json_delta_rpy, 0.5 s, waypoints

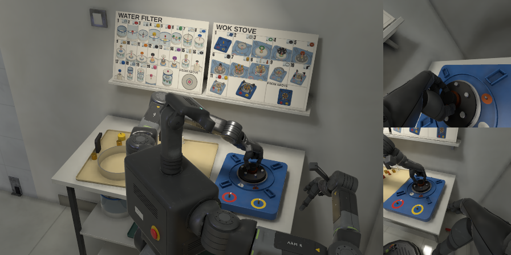R 478 -137 200, -35 36 -86, 83 55 -11, 96, tips 15 -12 123, 21 106 124, 4 106 125, -13 107 122, -28 104 102. L 531 194 109, 0 -2 -100, -99 14 -1, 16, tips 15 -25 124, 16 -67 125, 7 -45 63, -10 -43 56, -22 -41 51. Base. Camera -543 -887 1309, 48 68 -56, 82 -57 0

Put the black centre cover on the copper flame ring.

{"right": {"position": {"x": 0.3, "y": 0.1, "z": -0.1}}, "left": {"position": {"x": -1.2, "y": 2.1, "z": 14.1}, "rotation": {"roll": 0.1, "pitch": 0.3, "yaw": 0.3}, "grip": 0.25, "thumb": {"thumb_x": -0.1, "thumb_y": 5.4, "thumb_z": 0.1}, "index": {"index_x": -0.1, "index_y": -6.8, "index_z": 0.1}, "middle": {"middle_x": 0.0, "middle_y": 0.5, "middle_z": 3.0}, "ring": {"ring_x": 0.0, "ring_y": 1.5, "ring_z": 1.0}, "little": {"little_x": 0.2, "little_y": 0.5, "little_z": 2.0}}}
